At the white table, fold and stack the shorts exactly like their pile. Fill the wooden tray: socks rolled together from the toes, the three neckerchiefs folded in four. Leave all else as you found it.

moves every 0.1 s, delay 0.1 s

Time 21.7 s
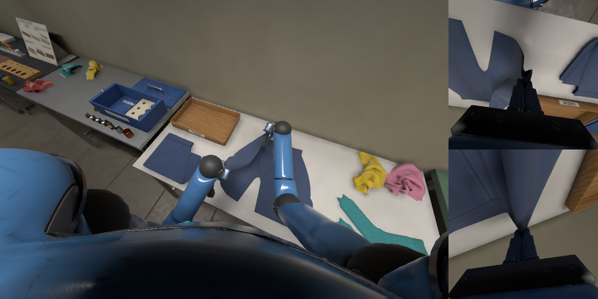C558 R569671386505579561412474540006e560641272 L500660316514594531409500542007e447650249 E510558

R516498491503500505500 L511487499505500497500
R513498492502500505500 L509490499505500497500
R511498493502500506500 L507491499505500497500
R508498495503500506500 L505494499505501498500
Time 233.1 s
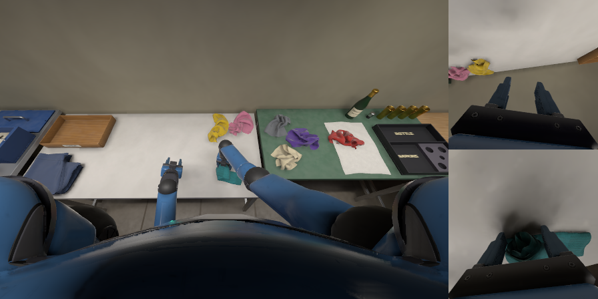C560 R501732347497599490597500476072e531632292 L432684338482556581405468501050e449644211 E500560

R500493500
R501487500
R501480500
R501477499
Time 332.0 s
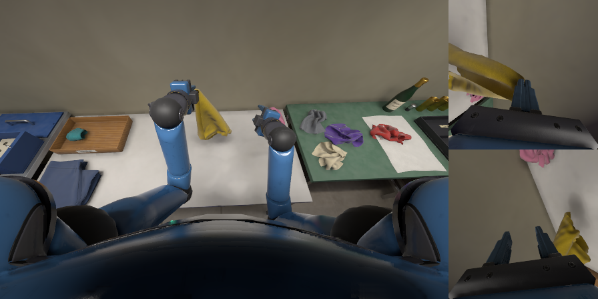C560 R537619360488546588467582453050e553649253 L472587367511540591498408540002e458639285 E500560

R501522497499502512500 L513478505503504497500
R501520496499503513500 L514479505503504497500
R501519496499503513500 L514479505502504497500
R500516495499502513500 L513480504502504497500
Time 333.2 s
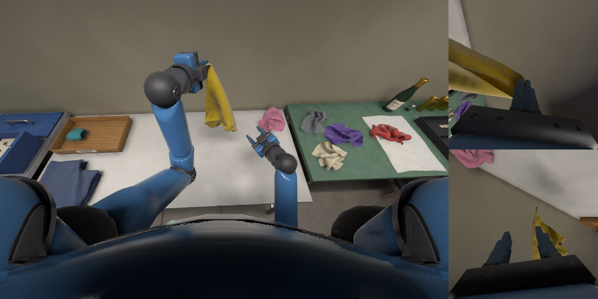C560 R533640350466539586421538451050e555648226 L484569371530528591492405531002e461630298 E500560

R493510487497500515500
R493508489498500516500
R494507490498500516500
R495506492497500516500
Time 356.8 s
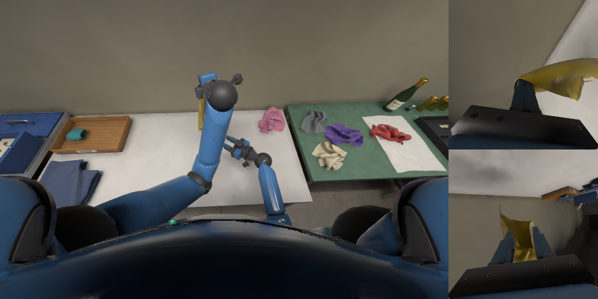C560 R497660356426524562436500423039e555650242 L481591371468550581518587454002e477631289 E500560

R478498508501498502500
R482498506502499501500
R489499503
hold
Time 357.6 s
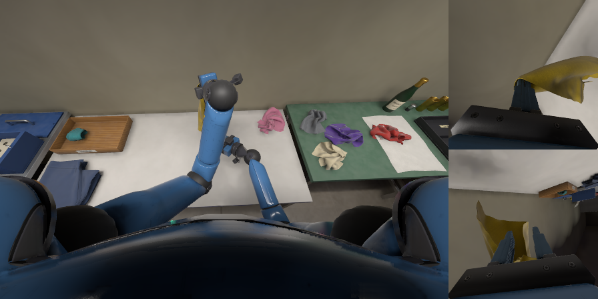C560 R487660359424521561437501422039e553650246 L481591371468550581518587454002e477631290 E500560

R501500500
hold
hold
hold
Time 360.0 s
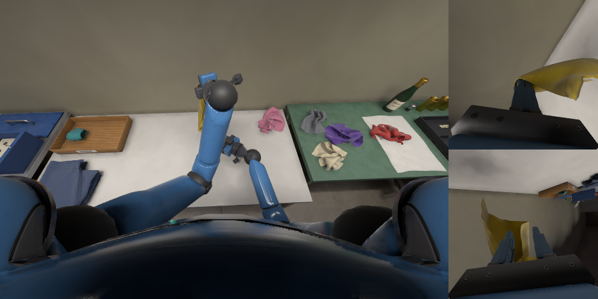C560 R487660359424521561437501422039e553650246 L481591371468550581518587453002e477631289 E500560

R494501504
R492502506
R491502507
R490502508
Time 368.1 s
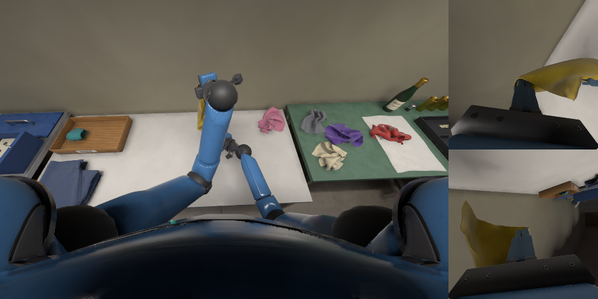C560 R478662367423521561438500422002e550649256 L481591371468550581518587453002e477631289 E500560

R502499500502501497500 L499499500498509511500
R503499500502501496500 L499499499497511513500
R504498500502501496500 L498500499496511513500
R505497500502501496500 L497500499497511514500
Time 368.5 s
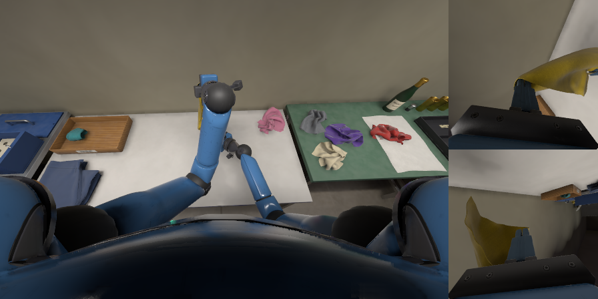C560 R479662367426524562437506423002e550649255 L480591370472548583495586449002e476632288 E500560

R507497500502501495500 L497499499497512513500
R508497500502501495500 L497498499497512513500
R509497500501501496500 L497499498497511513500
R509496501502501496500 L496500498497511514500
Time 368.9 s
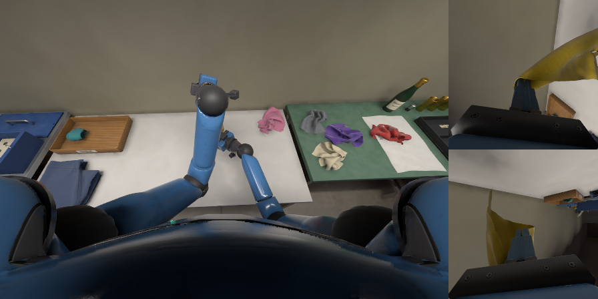C560 R483661367428527564436512424002e551649254 L479591370477547585469580448002e473634287 E500560

R510495501502502496500 L495499499497511514500
R510495500502502496500 L495499499497511513500
R510494501502501496500 L495500498497511513500
R510494501502501495500 L495500498497511513500
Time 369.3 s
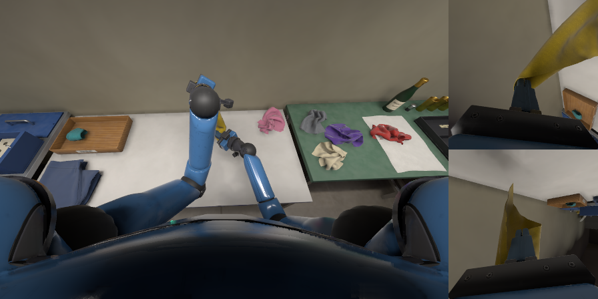C560 R487658367431529567436519426002e551649253 L477591369482546587445568452002e470635287 E500560

R510494501502501495500 L495500498496511513500
R510494501502501496500 L494500498496511513500
R510494501502501496500 L494500498497511513500
R509495501502501496500 L495501498497511514500
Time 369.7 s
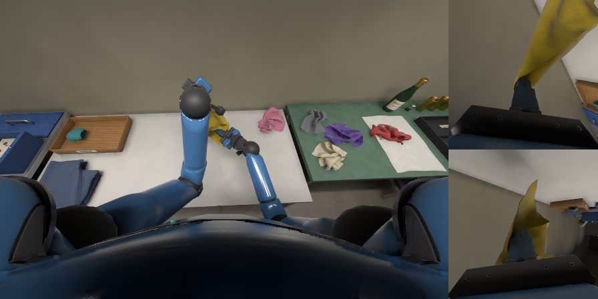C560 R492656368435532568436525427002e552649252 L474591369487548587425553460002e467635287 E500560

R508495501502501496500 L495501498497511514500
R508495501502501495500 L494500498497512513500
R507494501502501495500 L494501498497511513500
R507495501502500494500 L494501498499511512500
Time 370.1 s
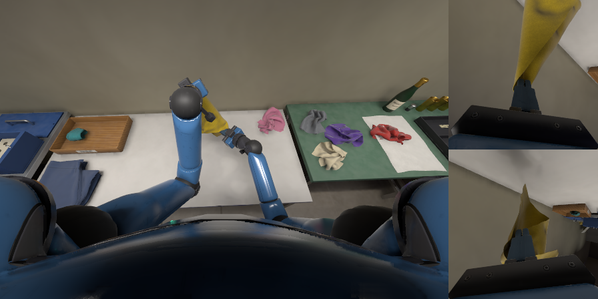C560 R495654368438534570437532429002e552649252 L472591368493550587410534473002e465636288 E500560

R507495501502498493500 L493501497500512512500
R507495502502498492500 L493501497501512512500
R507495502502498492500 L493502497501511512500
R507493502502497492500 L492503496501512512500
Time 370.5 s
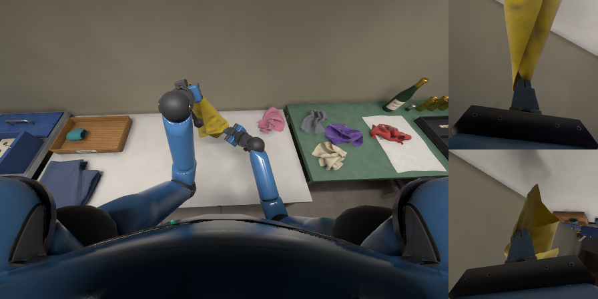C560 R498652369440539570443541428002e552649253 L469592367499548588402517490002e460638286 E500560

R507493503502497492500 L492503496501512512500
R508493503502498492500 L492503496501512511500
R508493503502498492500 L492504496501512511500
R508492503502498492500 L492505495501512512500
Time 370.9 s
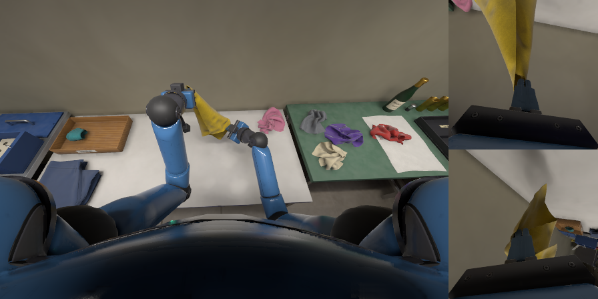C560 R501649370442544569451548428002e552649255 L466594365506547588400502506002e456639284 E500560

R507492504502498492500 L493504494501511512500
R507491504502497492500 L493505495501511512500
R508491504502497492500 L492506495501512512500
R507491504502498492500 L493506495501512512500
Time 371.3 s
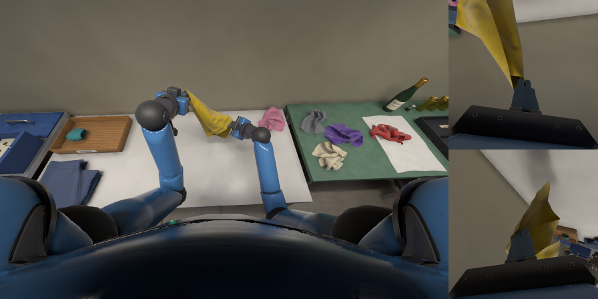C560 R505645372445549568461557428002e551648260 L462596363514548587405481526002e451642280 E500560

R506492504502498492500 L494506494501512511500
R506491504502498492500 L494506494501512511500
R505491503502498492500 L494506495501512512500
R505492503502497492500 L495506495501511512500
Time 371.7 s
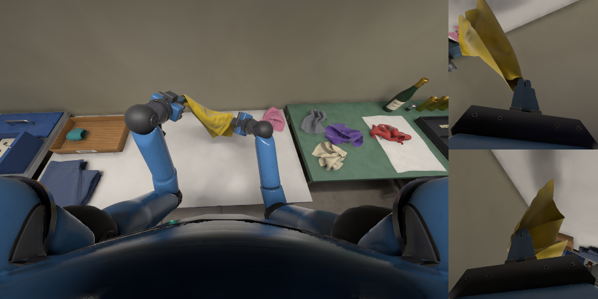C560 R508641374450553568471564428002e550647264 L460599360521549584416464542002e447643278 E500560

R504492504502497493500 L496507495500511512500
R504492504502498492500 L496507495500512512500
R504493503502498492500 L496506495501512511500
R503492503502497493500 L497506494503512510500
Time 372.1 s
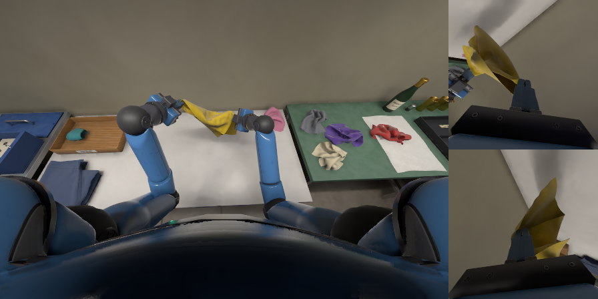C560 R509638375453557568481568430002e549646268 L458602358527553581433450555002e444643277 E500560

R503492504501495493500 L497507493505512509500
R503491504501495493500 L496508493505512509500
R504490504501495493500 L496509493505512509500
R504490505500495493500 L497510492505512508500
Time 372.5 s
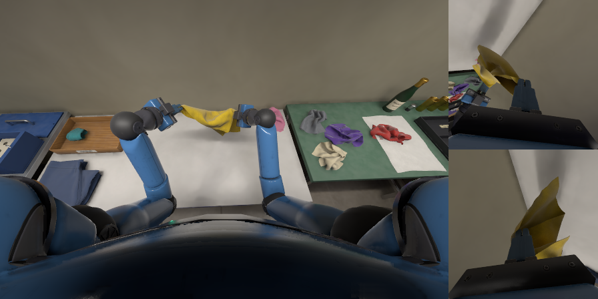C560 R511635377455560566492571430002e549644273 L456605356533551579449439561002e443645272 E500560

R504489505500495493500 L497510492505512508500
R504488505501496493500 L496511492505512509500
R503488505501496493500 L497512491505512509500
R502488504501495493500 L498512491505512509500
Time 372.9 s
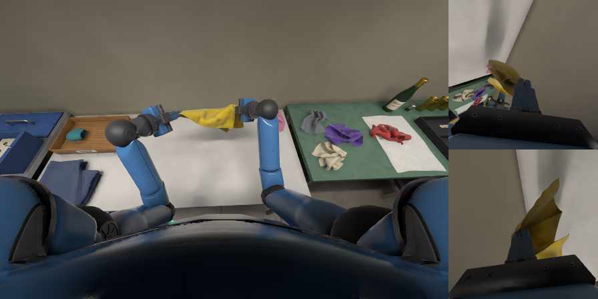C560 R512630379457565563507572430002e548641281 L455611352542550576472428563002e441647263 E500560

R502487504501495493500 L498511492505513509500
R502488504501495493500 L499511493505513508500
R501488503500495493500 L499511494505512508500
R501489503500495493500 L499511494505512509500
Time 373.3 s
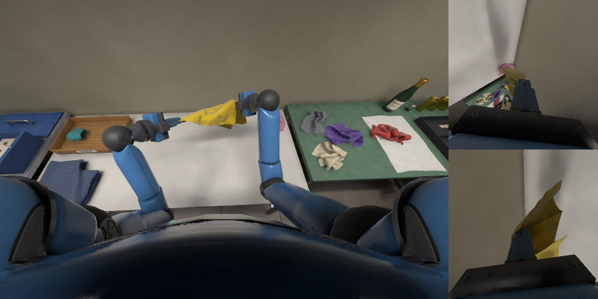C560 R513624381459569560519571432002e547637288 L454616349550550571493421561002e441648259 E500560

R500490502501496493500 L500509495505512509500
R500492502501496493500 L500508496505512509500
R500493501501495493500 L500506496505512509500
R500495501501495493500 L500504497505513509500
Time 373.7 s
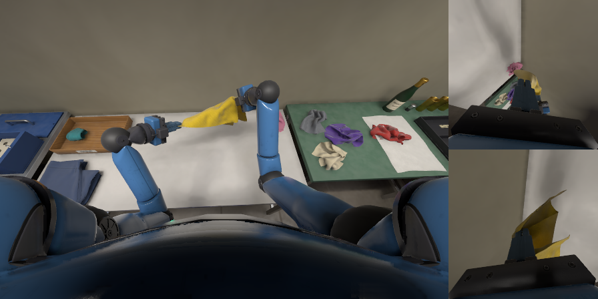C560 R513621382463572558532569435002e545635292 L454619347555552565515417553002e441648258 E500560

R500497501501495493500 L500503499505512508500
L500501499503507505500
hold
hold
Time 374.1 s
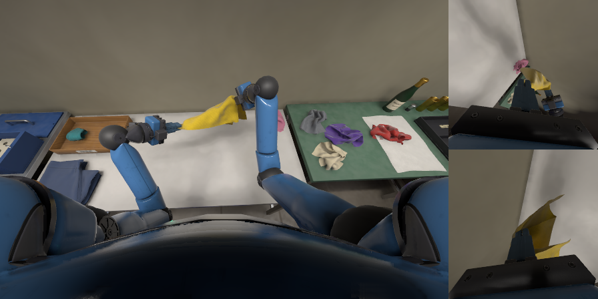C560 R513620382465574557539567437002e545633294 L454620346558553561527416547002e440648260 E500560

R500499499
hold
hold
L501500500
hold
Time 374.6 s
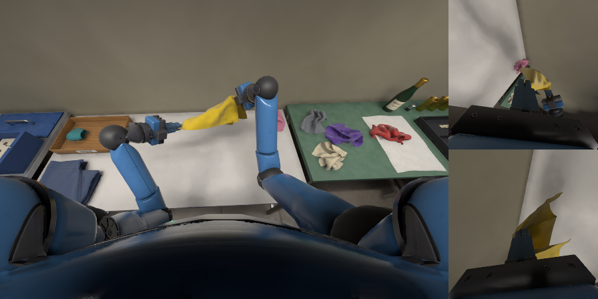C560 R513620382465574557539567437002e545633294 L454620346558553561527416547002e440648260 E500560

R500499499
hold
hold
hold
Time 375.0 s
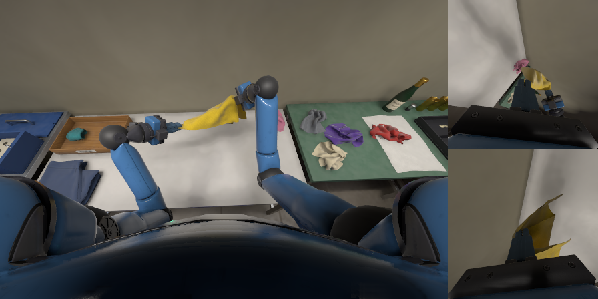C560 R513620382465574557539567437002e544633294 L454620346558553561527416547002e440648260 E500560

hold
hold
hold
hold
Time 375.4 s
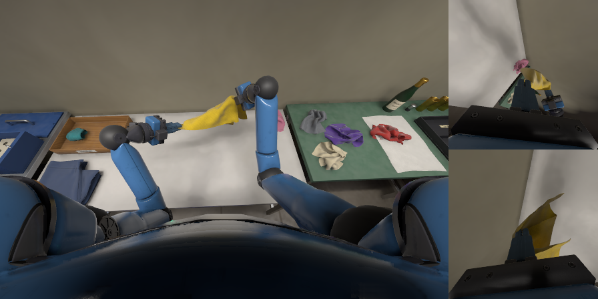C560 R513620382465574557539567437002e545633294 L454620346558553561527416547002e440648260 E500560

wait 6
R500500500 L500499500
R501501501499502504500 L500498501501498500500
R501503502498504509500 L501496502501496499500
R503506504498505511500 L503493504500495499500
R504509506498506511500 L505490507500496499500
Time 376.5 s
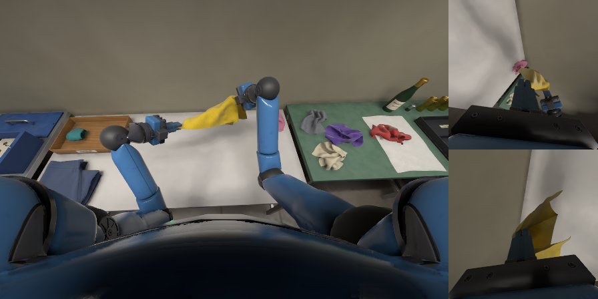C560 R513621383461572557530569434002e547635292 L455619347556552564525416548002e440648260 E500560

R505511508498506511500 L507487510500496499500
R505514509498505511500 L508485512500495499500
R504515509498505511500 L509483513500495499500
R503516509498506511500 L510481514500495499500
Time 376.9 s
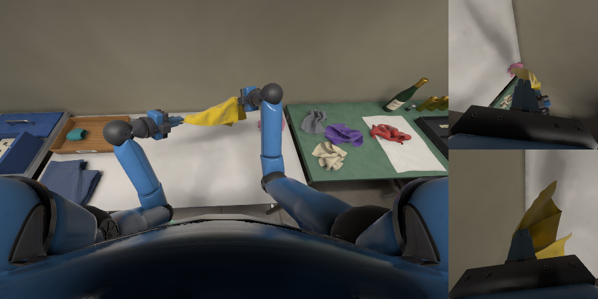C560 R515626387454567559513571430002e550637289 L458613352552552568520415550002e440646267 E500560

R503518508498506511500 L511480515500495499500
R502518508498505511500 L513480516501495499500
R500518507498505511500 L514481516501496499500
R499517505498506511500 L514481516500496499500
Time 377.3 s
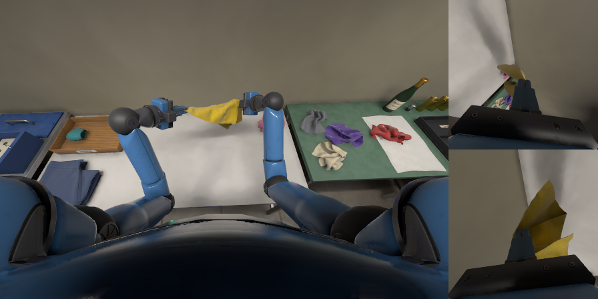C560 R516634390448560561495569427002e552639285 L463605359548551572515415550002e442643277 E500560

R497515503499506510500 L513482516500495499500
R496514502499505510500 L513484515500495499500
R494513500498505511500 L512486512500495499500
R493512498497505512500 L510487511501495499500
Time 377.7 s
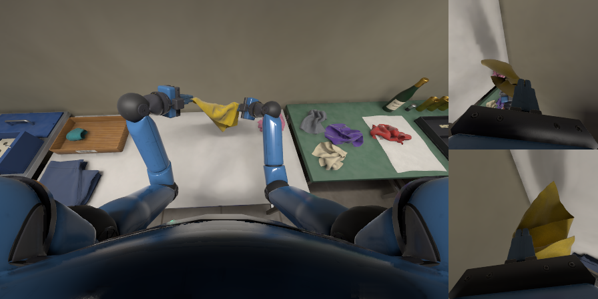C560 R515641392444553564478565427002e552641280 L469597365544551575510415552002e445639286 E500560

R491511496495504513500 L509488510501495499500
R487511495493503515500 L508488509501496499500
R482511493492503516500 L507487509502496499500
R479512491491502516500 L507487511502495499500
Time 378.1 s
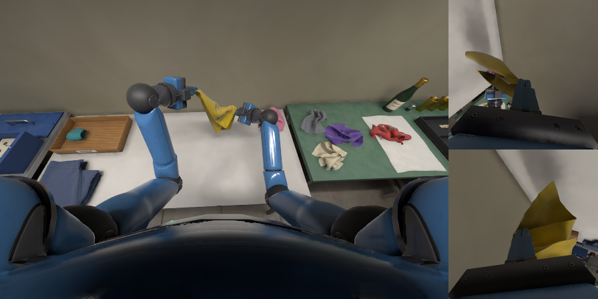C560 R510646390438546563461552424002e552643277 L473592370539549578506414551002e449636291 E500560

R476512489491502517500 L507487513502495499500
R474511488491502517500 L508488513502495500500
R474509487491502516500 L507490513502495500500
R475507486491502516500 L506493514502496499500
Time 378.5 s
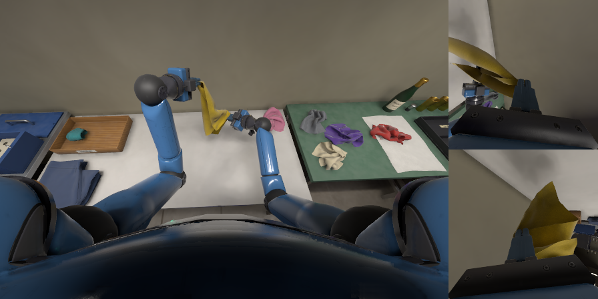C560 R499651385429538559448529419002e550645272 L476587376533547582501413549002e453632296 E500560

R478504486492502516500 L505495514502496499500
R482502486492502516500 L503496513502495499500
R486500484492501512500 L502497511
R489499481492500507500 L501498510
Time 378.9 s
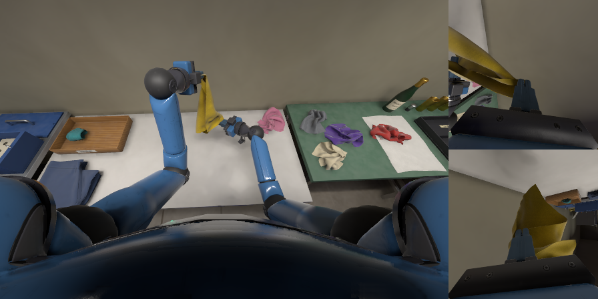C560 R490653379423528557442505419002e550646267 L478585382529544585497412547002e456631298 E500560

R490497478492499505500 L499499509
R491495475493498505500 L499499506
R491493473493498505500 L499499504
R492492473493499505500 L500500503
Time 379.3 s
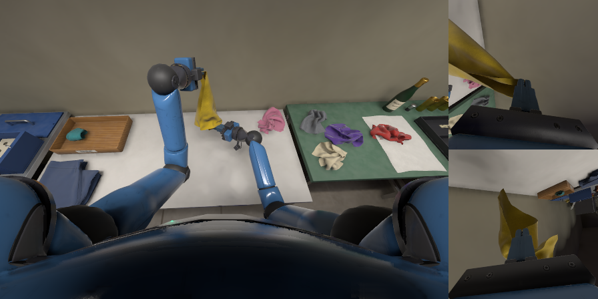C560 R486652369420528553443491418002e550648260 L478585385529544585497412547002e455630299 E500560

R495491475493499505500 L500500503
R498492476493499504500 L500501502
R500491477493499504500 L500501502
R503489478493500503500 L499502502
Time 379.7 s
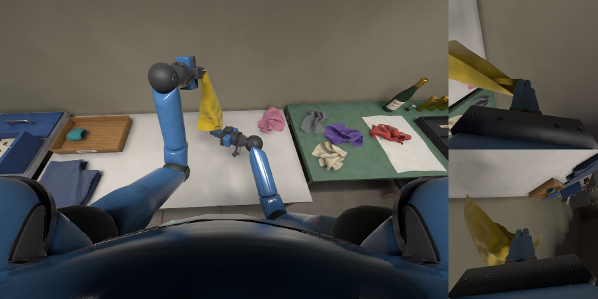C560 R484648358418528549445479419002e552649253 L478585387529544585497412546002e455630299 E500560

R506488477494500503500 L498502502
R508487477494500503500 L498503502
R509485477494500503500 L498504501
R510485477493501503500 L497504501
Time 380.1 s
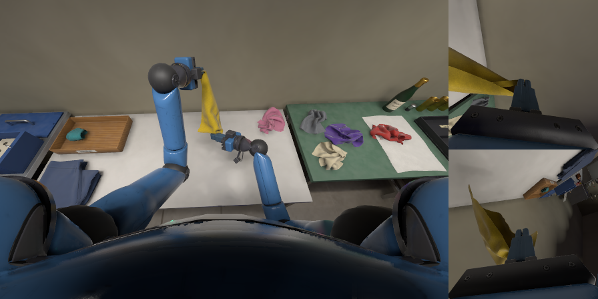C560 R487643348416529547446468422002e554650246 L477586388529544585497412547002e455630299 E500560

R511485479493501502500 L497504501
R511485481494500502500 L497505500
R509487484494500503500 L497505500
R508488487493500503500 L497503500
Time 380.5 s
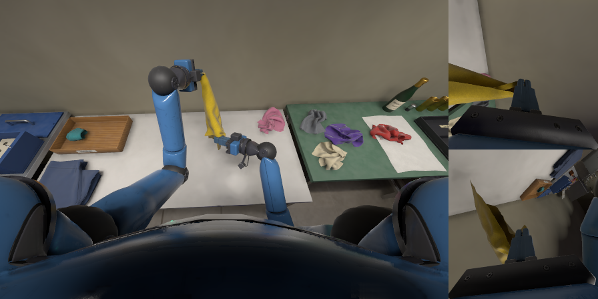C560 R492636340416531545446459427002e555650241 L476589388529544585497412547002e454632297 E500560

R506491491493500503500 L498502500
R504495494494500502500 L499501500
R502498497497500501500 L499500501
R501499498499500501500
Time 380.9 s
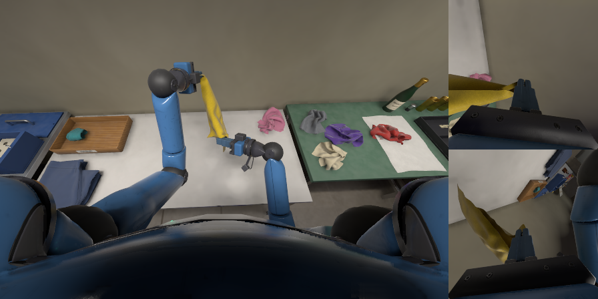C560 R494633336415532542447450431002e555650241 L475590388529544585497412547002e453632296 E500560

hold
L500499500
hold
hold
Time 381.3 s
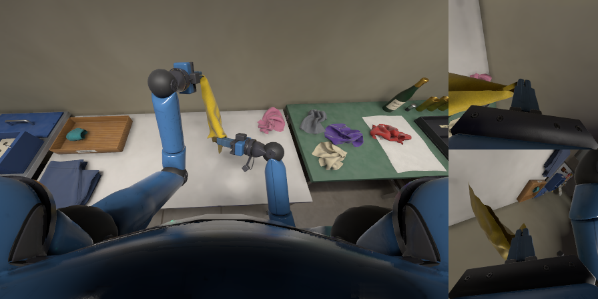C560 R494632336415531542447450431002e555650241 L475590388529544585497412547002e453632296 E500560

hold
hold
hold
hold
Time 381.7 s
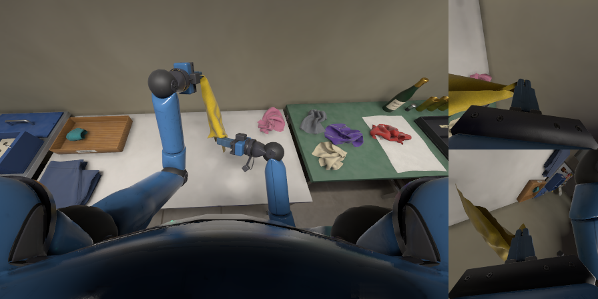C560 R494632336415531542448450431002e555650241 L475590388529544585497412547002e453632296 E500560

hold
hold
hold
hold
